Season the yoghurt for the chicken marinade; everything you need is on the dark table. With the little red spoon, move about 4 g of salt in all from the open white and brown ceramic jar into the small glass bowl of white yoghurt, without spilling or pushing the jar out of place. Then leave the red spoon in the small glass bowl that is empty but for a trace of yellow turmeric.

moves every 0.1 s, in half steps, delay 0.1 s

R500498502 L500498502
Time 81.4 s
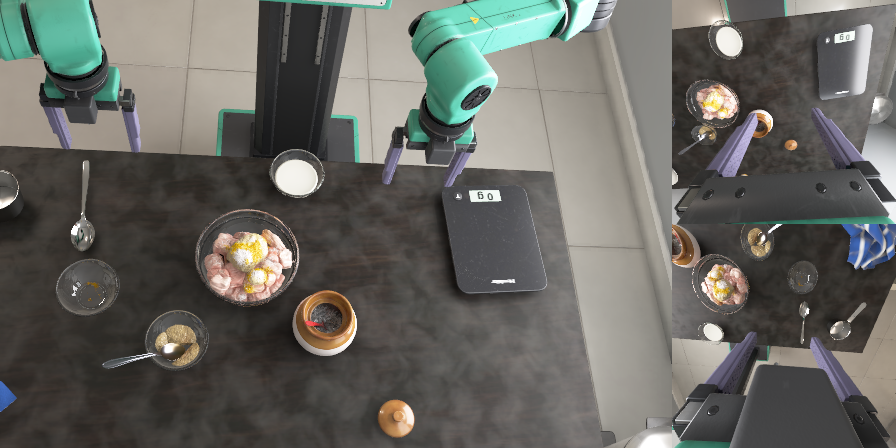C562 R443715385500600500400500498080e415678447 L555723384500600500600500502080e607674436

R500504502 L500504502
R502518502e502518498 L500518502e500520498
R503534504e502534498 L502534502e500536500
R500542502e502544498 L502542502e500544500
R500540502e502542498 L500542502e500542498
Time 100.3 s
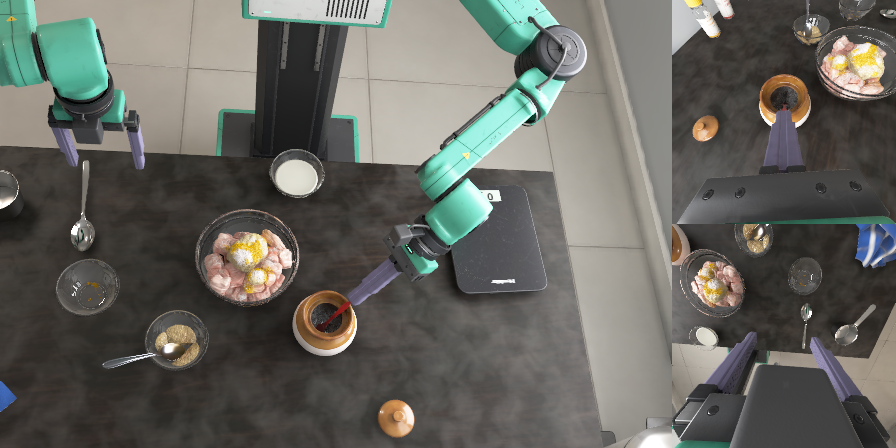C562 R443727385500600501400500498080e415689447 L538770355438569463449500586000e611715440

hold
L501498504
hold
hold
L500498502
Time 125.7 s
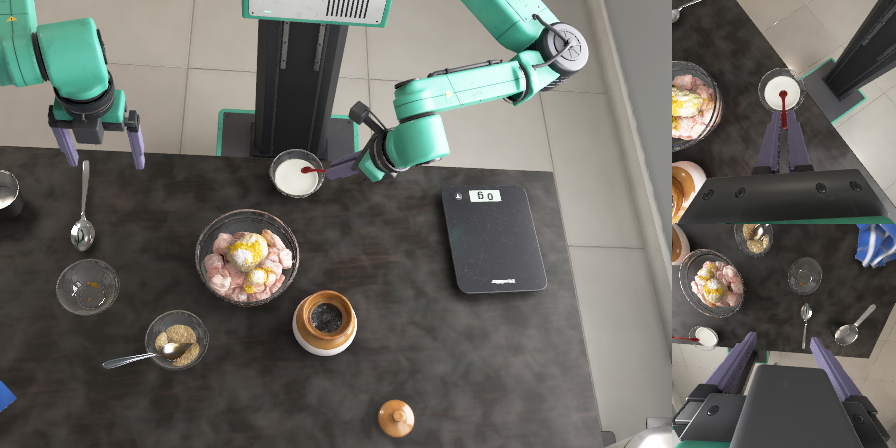C562 R443727385500600501400500498080e415689447 L528767413456586525549500587008e613719444

L487492508480500467500
L486490511482500466500
L486490511483500468500
L488492510485500474500
L491492508491500481500
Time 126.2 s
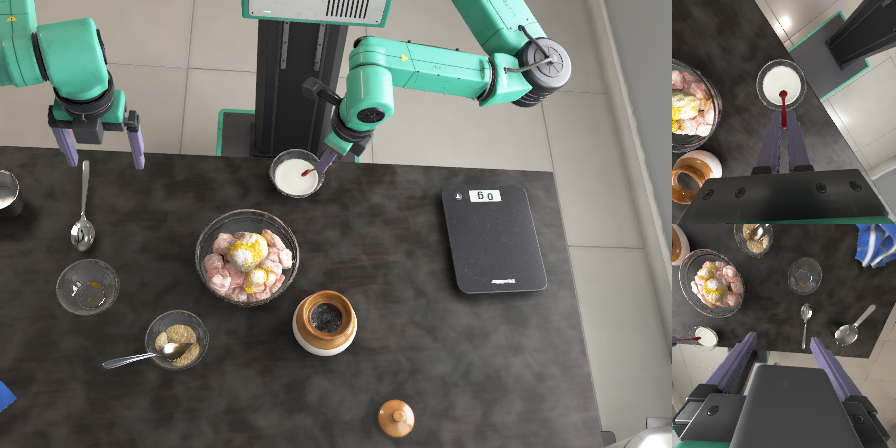C562 R443727385500600501400500498080e415689447 L524766415485598508549500587008e603718434

L498482502497500496500
L508470497506500511500
L517456483512496524500
L523450468516494532500
L525450455518492534500
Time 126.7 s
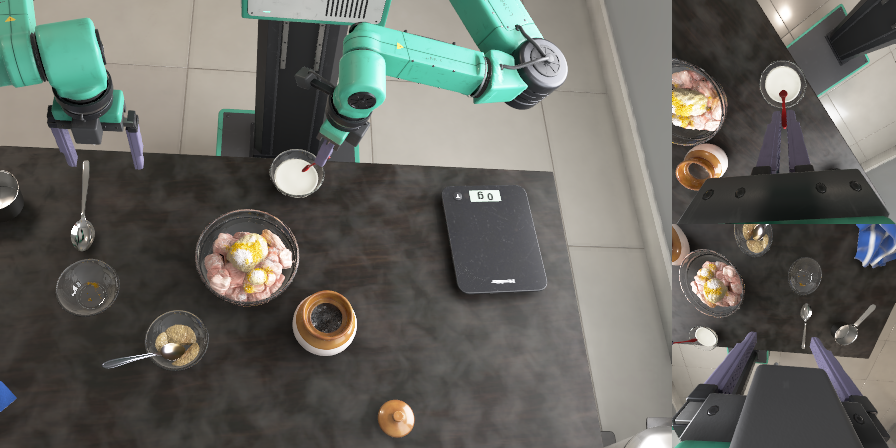C562 R443727385500600501400500498080e415689447 L524760414483598508547500588008e603715433

L524456449515488532500
L523474445511480527500
L525494445507472519500
L526504447505468515500
L524506449502470514500
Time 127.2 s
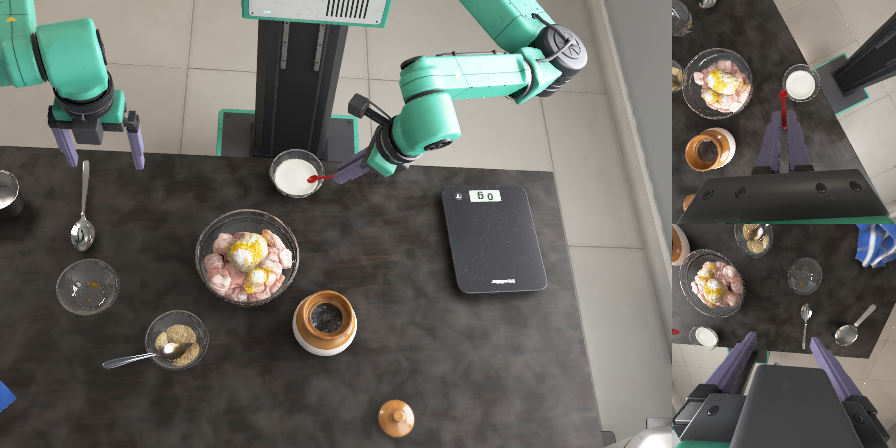C562 R443727385500600501400500498080e415689447 L531751400457589515533500594008e611715440

L515504469501480508500
L506500489
hold
hold
hold
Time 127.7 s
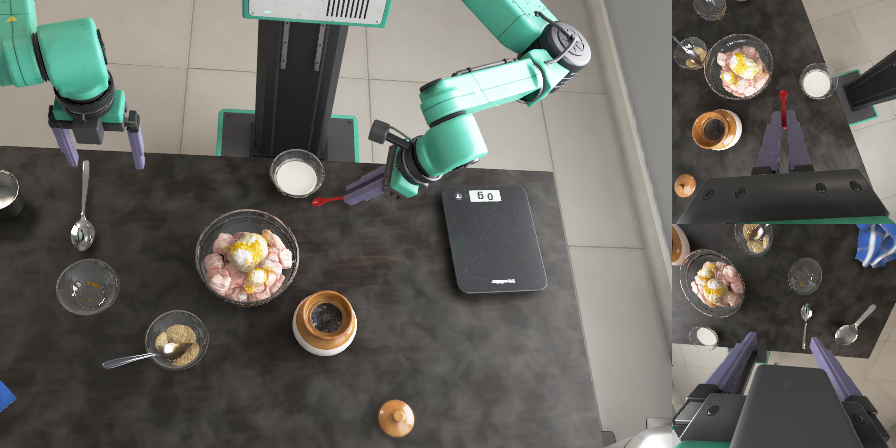C562 R443727385500600501400500498080e415689447 L534752392449585510519500598008e613715442

hold
L498500502
hold
hold
hold
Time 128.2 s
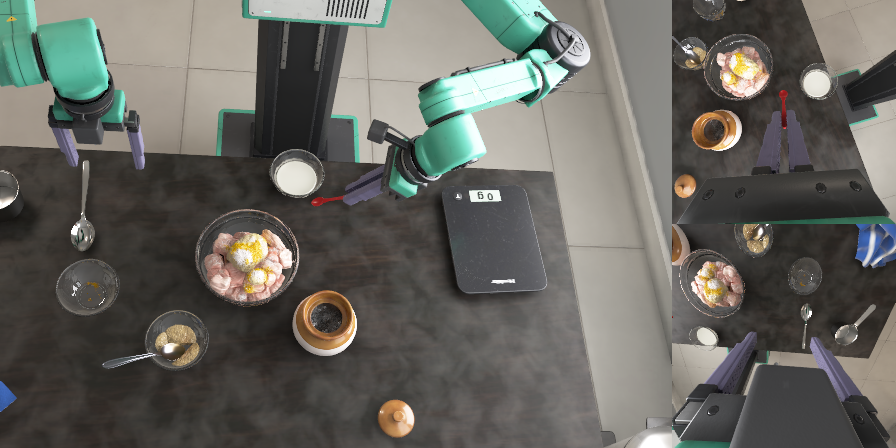C562 R443727385500600501400500498080e415689447 L533752392449586510519500598008e612715442

L509498478500484500500e502494500
L514498453500468500500e499492496
L514496441499464496500
L510494441499464492500
L505492444500464488500
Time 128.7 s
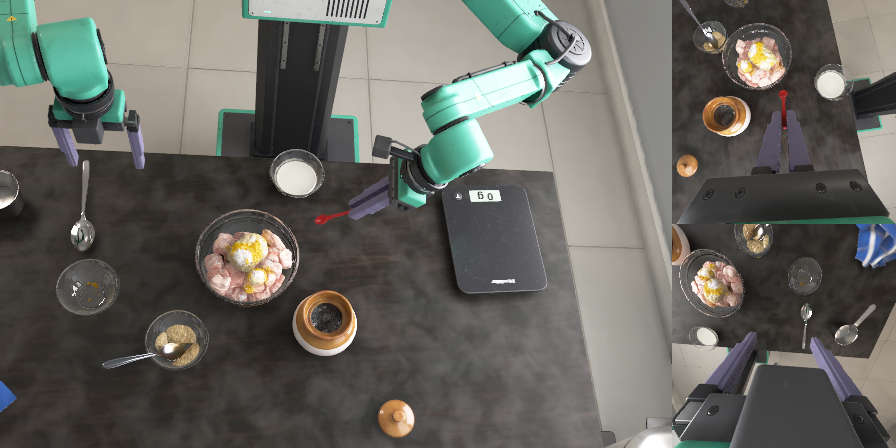C562 R443727385500600500400500498080e415689447 L536752384449586501501499600008e612714441

L505492444500466486500
L503490445501466482500
L501490447505468481500
L499490445505468481500
L497492446505468481500
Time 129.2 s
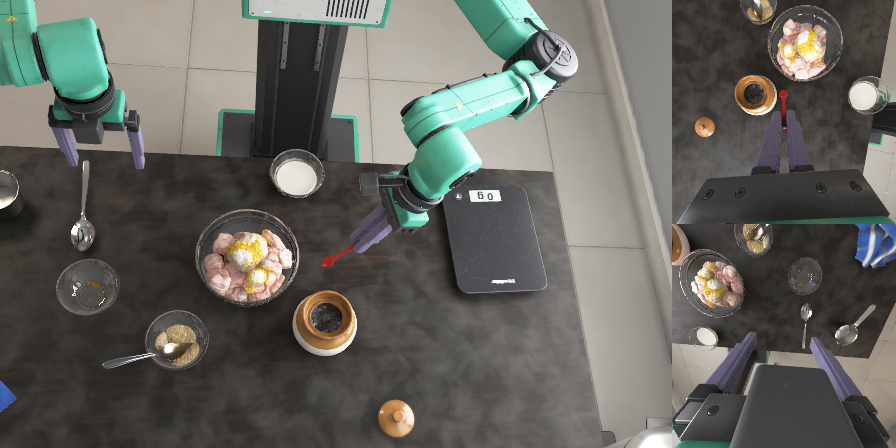C562 R443727385500600500400500498080e415689447 L536750367465593489467499594008e600711430

L498502450505472483500
L501514457504476487500
L501518467501482492500
L500516478501488494500e464516490
L502508489e475516494
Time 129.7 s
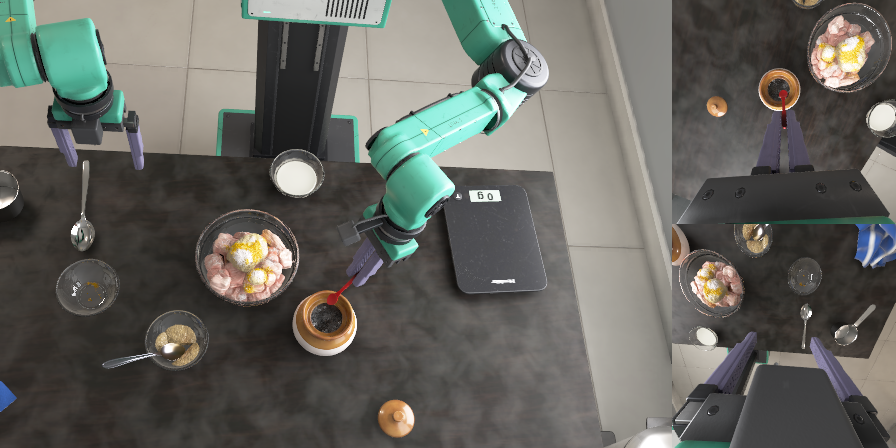C562 R443727385500600500400500498080e415689448 L536753355480597488447500585008e587710424

L502502500500498500500e489510498
L502498502498498500500e498502498
hold
L501498504500500500500
hold
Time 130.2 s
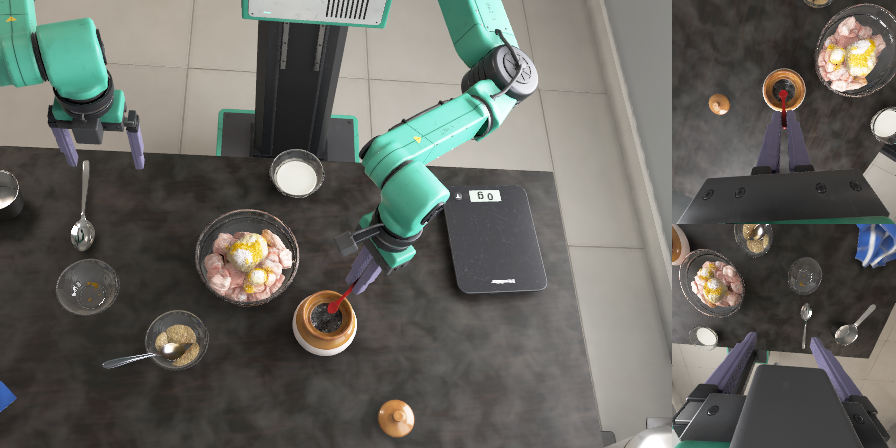C562 R443727385500600501400500498080e415689447 L536753354481597487445500584008e587711423

L500502502
L498520498505502491500
L495540497510502484500
L491548495509502482500
L491550495507502483500
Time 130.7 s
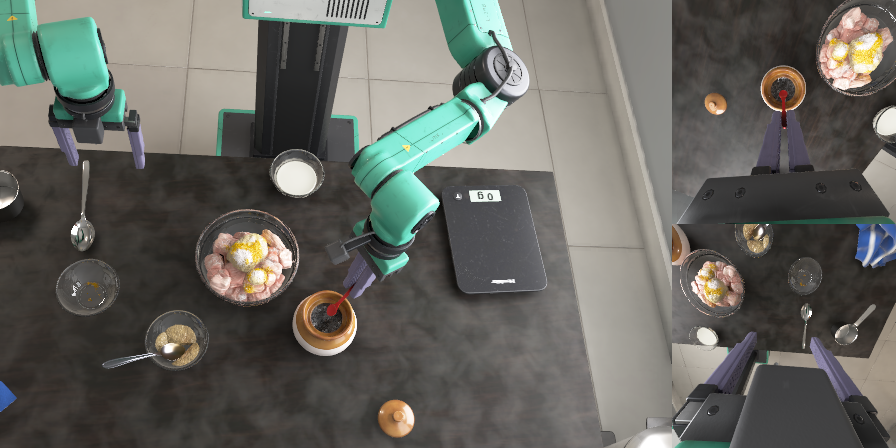C562 R443727385500600500400500498080e415689447 L535760353488599493446500584008e578711421

L491550495507502483500
L491548497506500487500
L493538497
L498526498498500502500
L500516500492500512500
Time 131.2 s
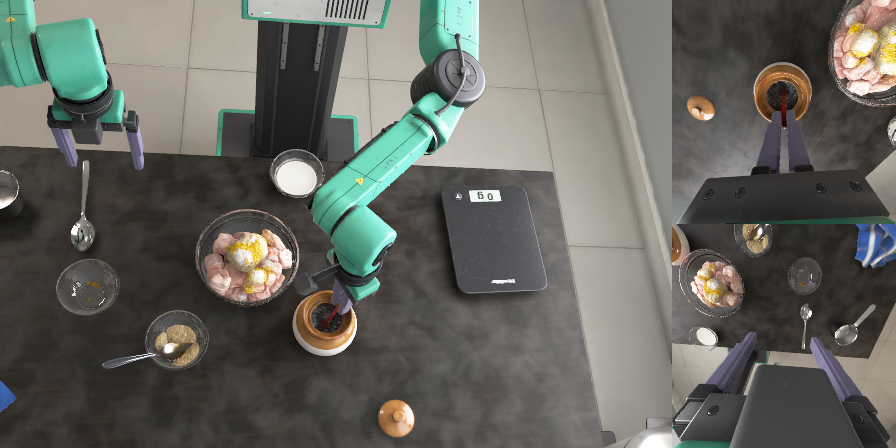C562 R443727385500600500400500498080e415689447 L532771351499600498447501585008e566712420

L500508502487500518500
L500506502486500523500
L500506502486500523500
L496504501487500520500e543518513
L493504497490500516500
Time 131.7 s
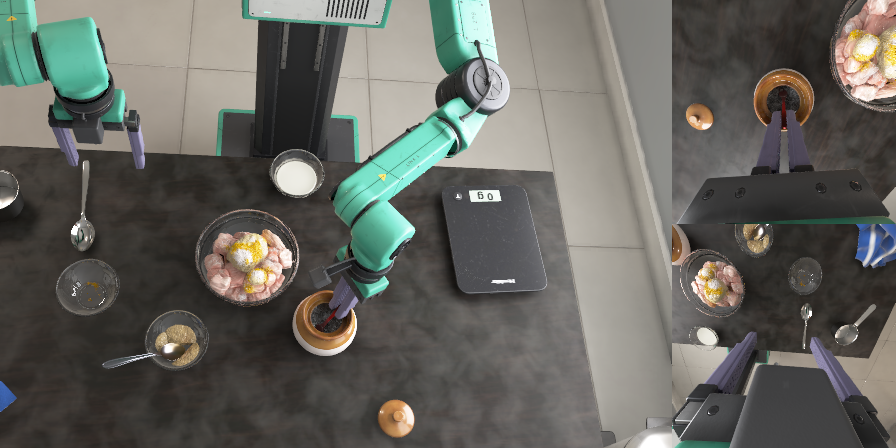C562 R443726385500600500400500498080e415689447 L532775351483598488447502585008e579718423

L493502497493500509500
L496500499495500507500
L500500502495500509500
L503498504492500513500
L505496503490500514500
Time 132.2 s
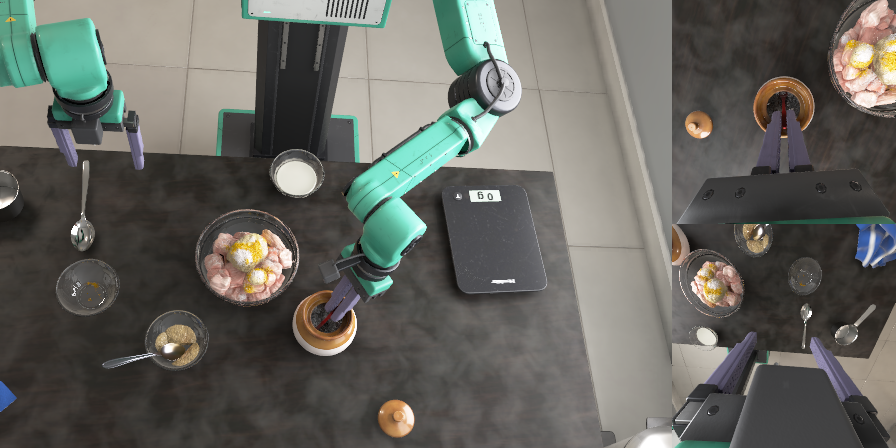C562 R443727385500600501400500498080e415689447 L530776350473594481446501584008e587722427

L505496503490500516500
L502496502490500516500
L500498502490500516500
L500498502489500516500
L500498502489500516500
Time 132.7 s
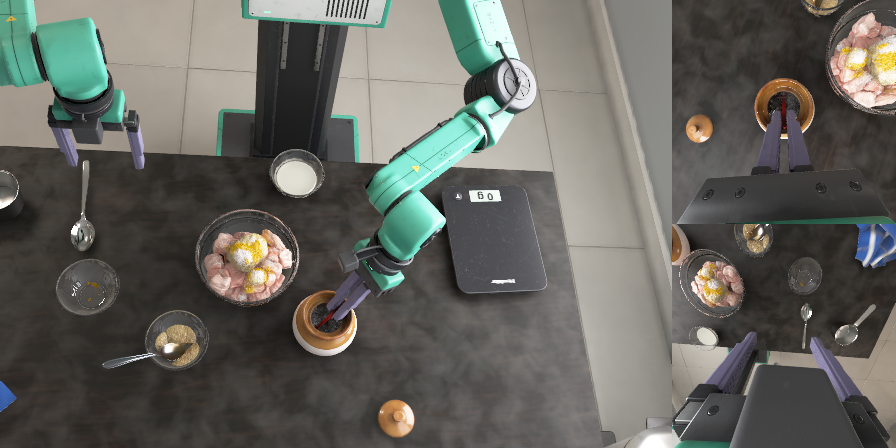C562 R443727385500600501400500498080e415689447 L531775350461588473446502584008e593725431

L503496504490500516500
L505496505490500514500
L507490505493500509500e518500513
L507486507497500505500e515492506
L510486509
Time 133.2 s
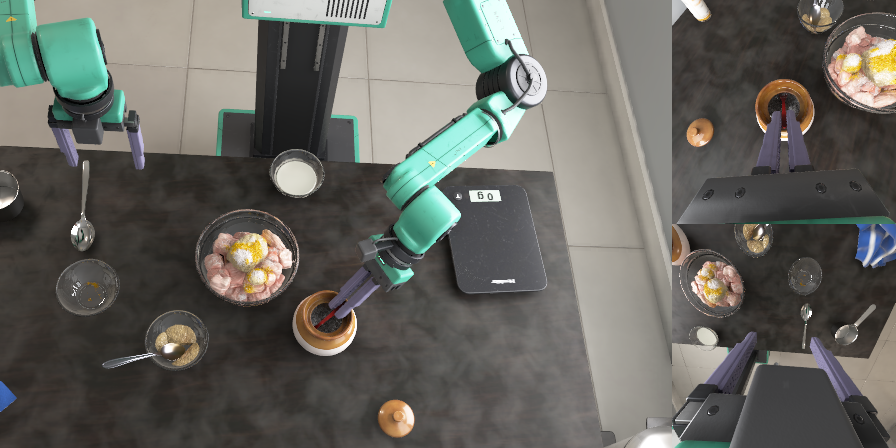C562 R443727385500600501400500498080e415689447 L531774351450580466446502584008e599728436

L510488509498500502500
L512488508
L512490510499502504500
L514492510497502507500
L514494510494500511500
